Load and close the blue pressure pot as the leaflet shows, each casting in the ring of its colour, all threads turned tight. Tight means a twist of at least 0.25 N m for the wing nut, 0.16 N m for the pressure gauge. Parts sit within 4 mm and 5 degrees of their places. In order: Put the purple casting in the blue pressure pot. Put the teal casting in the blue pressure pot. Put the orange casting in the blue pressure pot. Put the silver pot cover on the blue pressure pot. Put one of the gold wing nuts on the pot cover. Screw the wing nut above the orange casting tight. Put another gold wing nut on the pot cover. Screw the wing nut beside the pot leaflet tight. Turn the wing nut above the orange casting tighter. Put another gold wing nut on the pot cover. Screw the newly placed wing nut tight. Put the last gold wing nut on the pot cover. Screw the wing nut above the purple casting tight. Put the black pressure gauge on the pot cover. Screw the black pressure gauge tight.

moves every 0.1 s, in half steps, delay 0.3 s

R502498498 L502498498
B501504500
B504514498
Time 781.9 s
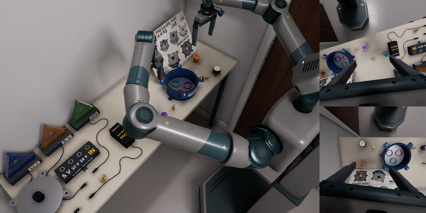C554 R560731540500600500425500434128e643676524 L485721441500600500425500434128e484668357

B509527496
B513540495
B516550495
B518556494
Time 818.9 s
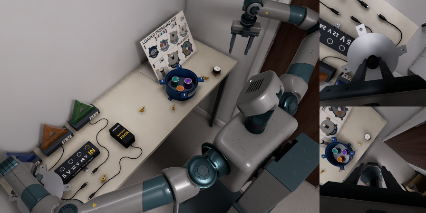C554 R602720499500600500598500482068e684673488 L366778339500600500499500400041e434701288

L629470621
L631474621502504498500
L631476623e484474552
L631476623
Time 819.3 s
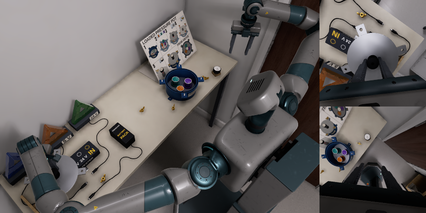C554 R601720499500600500598500482068e684673488 L384771357499600499498499400041e434699289

L629478623500504498500
L629478623
L629480625e480466604
L629482625e483466613
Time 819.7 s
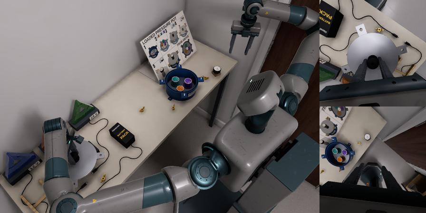C554 R602720499500600500598500482068e684673488 L403768376499600500497500400041e431696297

R504498499 L629482625500504500500e486466619
L629484625e491468628
L629484625e497470639
L627486625502504498500e504472644
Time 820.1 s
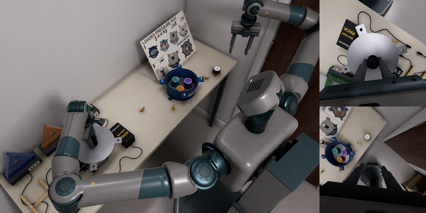C554 R602720499500600500598500482068e684673488 L423766396500600500496500400041e429691313

L627488625e512476647
L627488623e521476653
L627486625e531476656
L627486625500504500500e539478656
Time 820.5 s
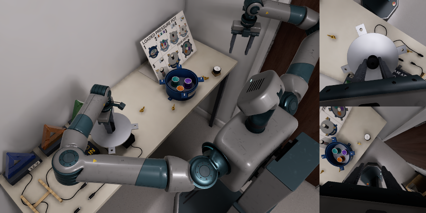C554 R602720499500600500598500482068e684673488 L442765415500600500494500400041e429686335

L627486623e549482657
L627486623e559486657
L625484622502504500500e566490650
L625482620e575490645
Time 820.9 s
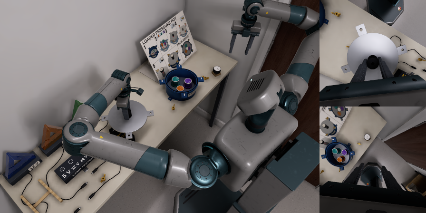C554 R602720499500600500598500482068e684673488 L461764435500600499493499400041e434682359

L626482618e584494640
L626482618e594494638
L625482620502502500500e601498631
L625482620502504500500e610504628
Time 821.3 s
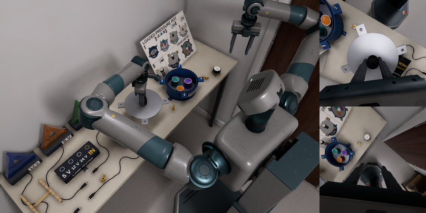C554 R602720499500600500598500482068e684673488 L481762455500600499491499400041e445681383

L626482618e619508623
L624482618e626510614
L620482613502502498500e633516609
L613484608502502498500e635522599
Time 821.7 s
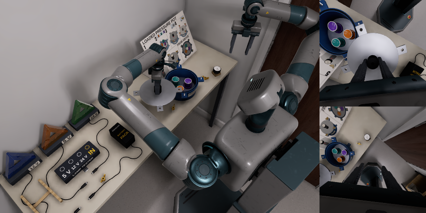C554 R602720499500600500598500482068e684673488 L500761474500600499490499401041e462681403

L604490599e632524587
L590500585502502500500
L574514570
L551528548
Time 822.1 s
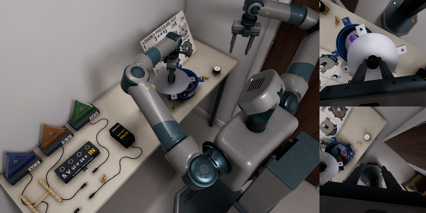C554 R602720499500600500598500482068e684673488 L519759493500600499489499401041e482683419

L532538529
L514536512
L503526505
L500514498
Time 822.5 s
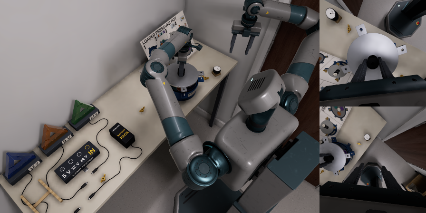C554 R602720499500600500598500482068e684673488 L531763504500600499488499401041e496689427

hold
L499496496
hold
hold
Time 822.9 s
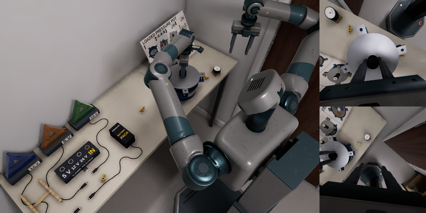C554 R602720499500600500598500482068e684673488 L532768505500600500488500401041e497691428

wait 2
L499492494
L497492491
L495492491
hold
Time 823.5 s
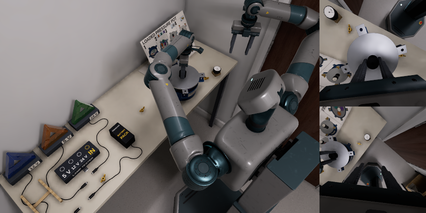C554 R602720499500600500598500482068e684673488 L532768505500600500488500401041e497691428

hold
hold
L501492496
hold
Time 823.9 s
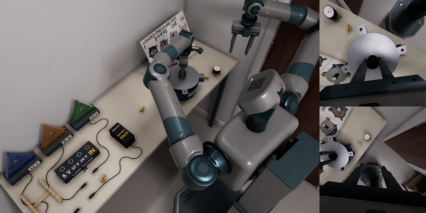C554 R602720499500600500598500482068e684673488 L531768505500600500488500401041e496691427

hold
L501494496
L501498496
L501502496
L501506496
L501510496
L501512496
L501516496
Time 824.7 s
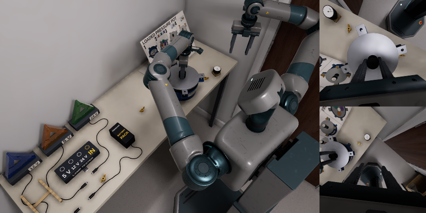C554 R602720499500600500598500482068e684673488 L531769505500600500488500401041e496692428

L501516496
L501514496
L501508496
hold
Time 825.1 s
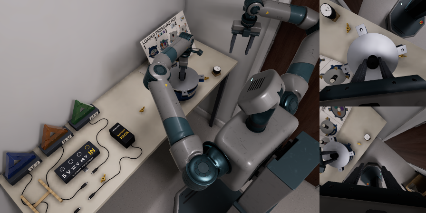C554 R602720499500600500598500482068e684673488 L532773505500600500488500401041e496694428

hold
hold
hold
hold
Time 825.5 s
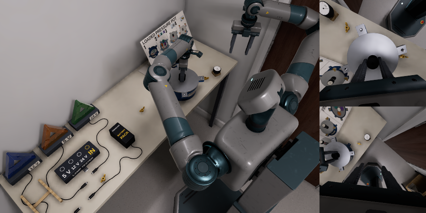C554 R602720499500600500598500482068e684673488 L532775505500600500488500401041e496695428

L501498496500502500526
hold
hold
L499500496500500500500
L499490496
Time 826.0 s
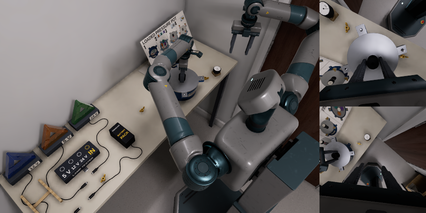C554 R602720499500600500598500482068e684673488 L532775505500600500488500401068e496695428

L499466496
L499446494
L496434489
L487438478500496500500
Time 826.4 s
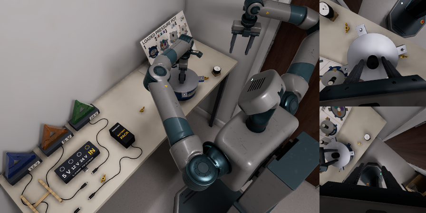C554 R602720499500600500598500482068e684673488 L532774505500600500488500401067e496694428

L468450455500490500500
L446468427500480500500
L427486398500474500500e389460432
L410498375500468500500
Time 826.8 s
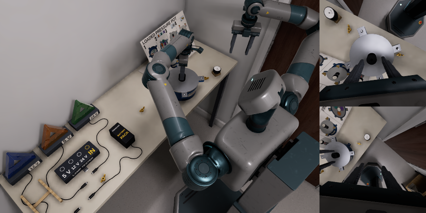C554 R602720499500600500598500482068e684673488 L530764502500600500489500401067e492688426

L402508362498464498500
L399512355498462498500
L399514353498462498500
L399514353498462500500e388484384
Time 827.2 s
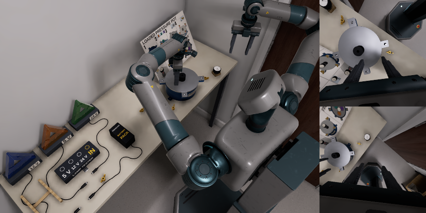C554 R602720499500600500598500482068e684673488 L517763486499600501505501400067e473682413

L397514353498462500500e397482377
L397514353498462500500
L397514351498462500500
L399514353498462500500
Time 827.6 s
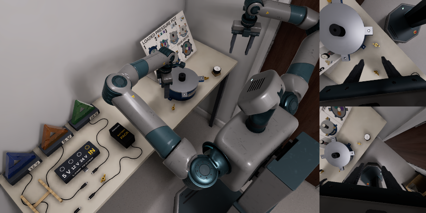C554 R602720499500600500598500482068e684673488 L502766464500600501525501403067e454678395

L399514351498462500500e424502351
L399514353498462500500e433508346
L399514351498462500500e440510337
L401516351498462500500e448520334
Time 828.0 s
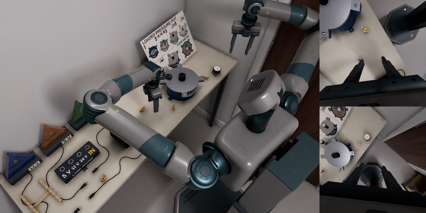C554 R602720499500600500598500482068e684673488 L485768441500600501544501410067e440678372

L401514351498462500500e459524330
L403516352498462500500e468532323
L403516352498462500500e481536321
L403516352498462500500e493542321
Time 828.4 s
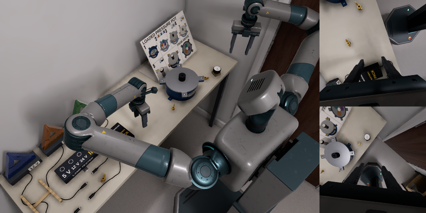C554 R602720499500600500598500482068e684673488 L470770418500600501562501421067e431680345

L403516352498462500500e505546319
L405518352498462500500e517554323
L407518352498462500500e528560328
L411520357498464502500e537562338
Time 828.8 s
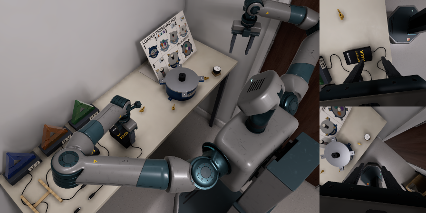C554 R602720499500600500598500482068e684673488 L454773396500600501577500436067e429686316

L415520366500466502500e544562355
L423526379498470502500
L433534397498474502500
L446542419498480502500
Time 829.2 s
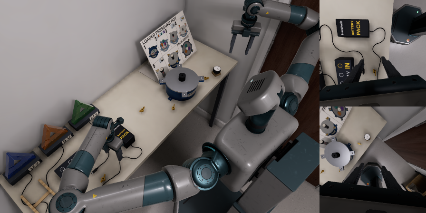C554 R602720499500600500598500482068e684673488 L440776373500600501588500452067e434696289

L462548442
L477548462
L489540480
L497528491
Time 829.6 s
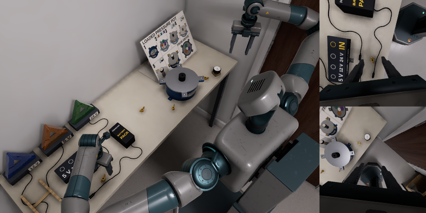C554 R602720499500600500598500482068e684673488 L430782359500600500593500463067e440704275

hold
L502506498
hold
hold
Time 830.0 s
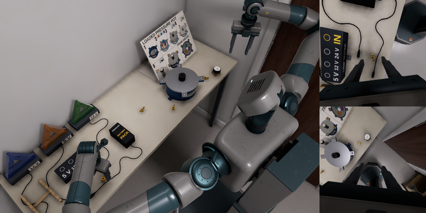C554 R602720499500600500598500482068e684673488 L429788357500600500593500464067e441705274

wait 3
L502498500
L502498502
hold
hold
L502498500
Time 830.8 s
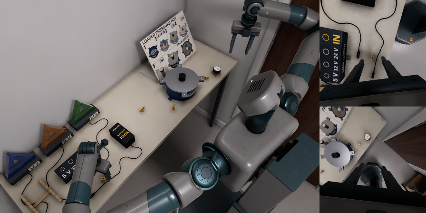C554 R602720499500600500598500482068e684673488 L429788357500600500593500464067e441705274

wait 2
L502516500500496500476
L500534500500494500500
L500548500
L500548498
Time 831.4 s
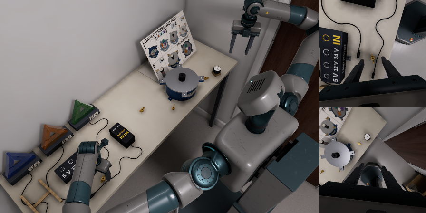C554 R602720499500600500598500482068e684673488 L429788357500600500593500464067e441705274

L502540498
Re498498502 L502528498e497512504
L502516498
hold
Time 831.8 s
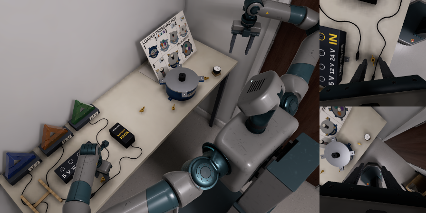C554 R602720499500600500598500482068e684673488 L429795357500600500594500466043e440706276

hold
hold
hold
hold
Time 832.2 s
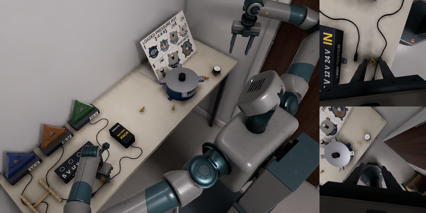C554 R602720499500600500598500482068e684673488 L429798357500600500594500466043e439707276

L502498498500500500460
L502498498500500500460
L502498498500500500460
hold
L502484500
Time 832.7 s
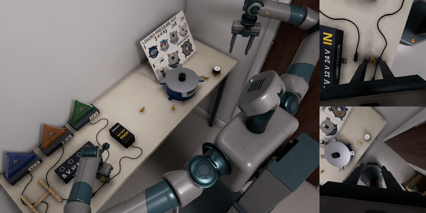C554 R602720499500600500598500482068e684673488 L429798357500600500594500466024e440707276

L502462500
L510436512
L526416530
L548410556
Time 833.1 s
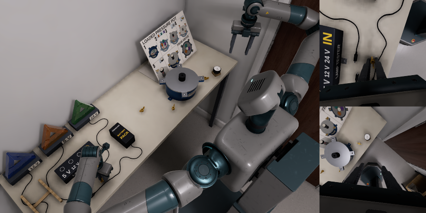C554 R602720499500600500598500482068e684673488 L429797357500600500594500467017e440707276

L570414584500502500500e464458577
L587424604e455448608
L599436618e452442630
L607448624500502498500e455440647
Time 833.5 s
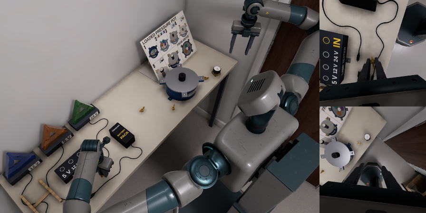C554 R602720499500600500598500482068e684673488 L433785363500600500594501467017e437704281

L608456626e463442662
L612462628500504498500e471444674
L612466628e483448679
L614470629e496450686
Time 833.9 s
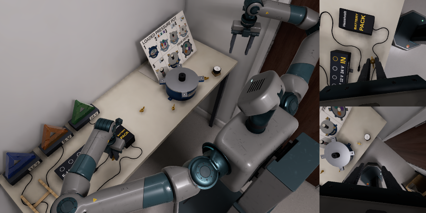C554 R602720499500600500598500482068e684673488 L448775381499600500594501466017e430694302

L614472629502502498500e510456686
L616476629e521462683
L616480627502504498500e533468681
L616482627
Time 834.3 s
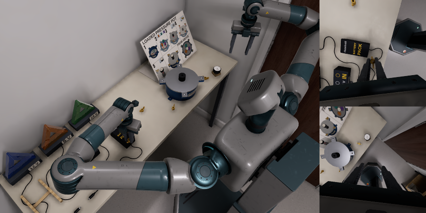C554 R602720499500600500598500482068e684673488 L465770402500600499593500464017e428686331

L616484625
L618482625502502500500
L619484623502502500500e574486661
L621482622502504500500e586484655
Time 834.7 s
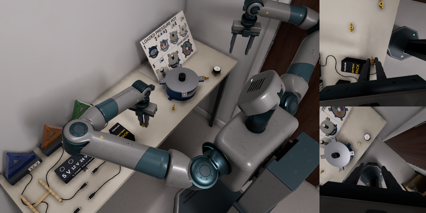C554 R602720499500600500598500482068e684673488 L483767422500600499593500463017e434681360

L621482622e593488646
L619482619e598494636
L618482617502502498500e604498627
L615484611
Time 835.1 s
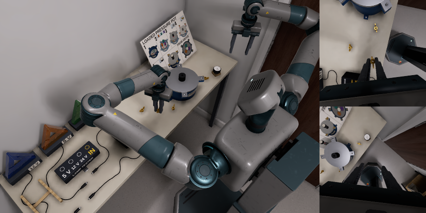C554 R602720499500600500598500482068e684673488 L501765442500600499592500462017e447678385

L606488603
L593498591502502500500
L579510579
L562524560
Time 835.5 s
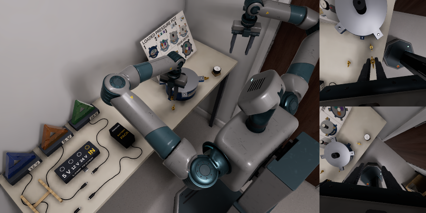C554 R602720499500600500598500482068e684673488 L520762461500600499592500461017e463678404

L541536539
L523540522
L511536508502502498500
L504526501
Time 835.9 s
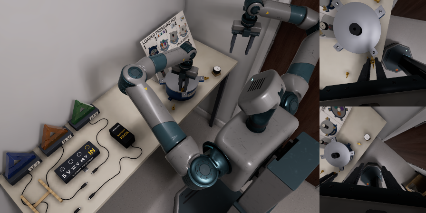C554 R602720499500600500598500482068e684673488 L532764473500600499592500460017e475681414

L500514498
hold
hold
hold
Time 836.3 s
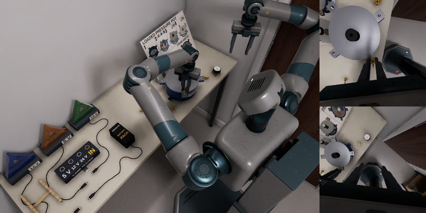C554 R602720499500600500598500482068e684673488 L534770476500600500591500459017e476685416

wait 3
L499498496
hold
hold
L499502494
L497506493
hold
L499504496
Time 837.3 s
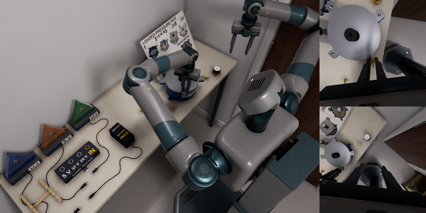C554 R602720499500600500598500482068e684673488 L534771475500600500591500459017e476685416

hold
hold
hold
L500500498
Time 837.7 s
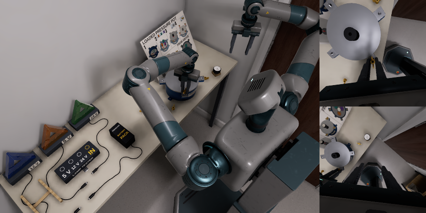C554 R602720499500600500598500482068e684673488 L534772475500600500591500459017e475686416

L500504498
L500506498
L501510496
L501510496
L499510496
